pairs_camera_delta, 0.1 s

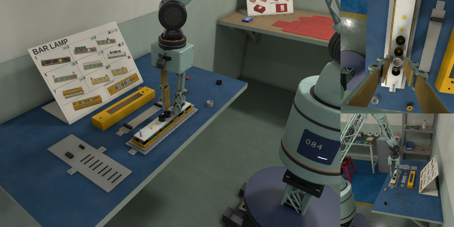R 7 -29 1007, 0 81 59, -80 -35 49, 40. Base. Camera 1408, 0 -82 -58

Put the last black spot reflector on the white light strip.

position x=+1 y=-13 z=-6 | base forward=+0 left=+0 turn_left=+0.0
